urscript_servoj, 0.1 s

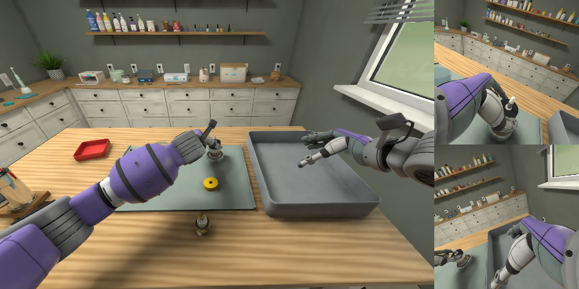R joints 63 80 -34 129 52 -45 103, 520 -228 174, 36 68 -64, 88 -47 0, 96, tips 15 -12 123, 21 106 124, 4 106 125, -12 107 122. L joints 82 24 -60 92 12 -65 118, 683 20 85, 49 -60 -63, -77 -64 0, 30, tips 16 -15 124, 15 -74 125, 7 -45 63, -10 -43 56. Torso joints 417. Base. Head 1 35. Camera 179 1 435, 81 1 -58, 1 -100 0
servoj([1.0939, 1.4031, -0.5943, 2.2493, 0.9066, -0.7848, 1.7890]) # right
rq_move(0) # right
set_thumb([0.015, -0.012, 0.123]) # right
set_index([0.021, 0.106, 0.124]) # right
set_middle([0.004, 0.106, 0.125]) # right
set_ring([-0.012, 0.107, 0.122]) # right
servoj([1.4387, 0.4180, -1.0388, 1.6058, 0.2035, -1.1302, 2.0672]) # left
rq_move(177) # left
set_thumb([0.016, -0.015, 0.124]) # left
set_index([0.015, -0.074, 0.125]) # left
set_middle([0.007, -0.045, 0.063]) # left
set_ring([-0.010, -0.043, 0.056]) # left
set_torso([0.417])
set_base([0.000, 0.000, 0.0000])
set_head([0.0127, 0.6188])

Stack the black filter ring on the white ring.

servoj([1.0943, 1.4032, -0.5939, 2.2512, 0.9055, -0.7863, 1.7906]) # right
set_ring([-0.013, 0.107, 0.122]) # right
servoj([1.4327, 0.4536, -1.0256, 1.6606, 0.2198, -1.1524, 2.0620]) # left
rq_move(170) # left
set_thumb([0.015, -0.014, 0.124]) # left
set_index([0.015, -0.076, 0.125]) # left
set_middle([0.007, -0.045, 0.064]) # left
set_head([0.0116, 0.6173])
